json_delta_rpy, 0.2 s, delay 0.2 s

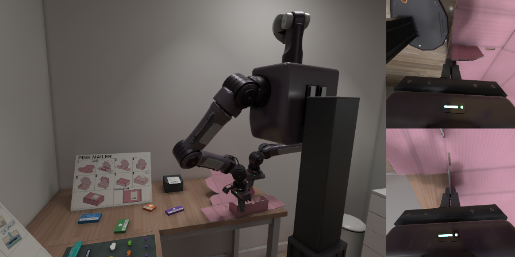R 401 -163 59, 21 -2 -98, 9 100 0, 2. L 253 22 45, 3 -18 -98, 99 -10 5, 2. Base. Camera -472 677 602, 88 -45 -15, -45 -89 2

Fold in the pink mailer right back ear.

{"right": {"position": {"x": -9.0, "y": 0.9, "z": 1.8}, "rotation": {"roll": -0.3, "pitch": -7.9, "yaw": 0.0}, "grip": 0.01}, "left": {"grip": 0.00}}
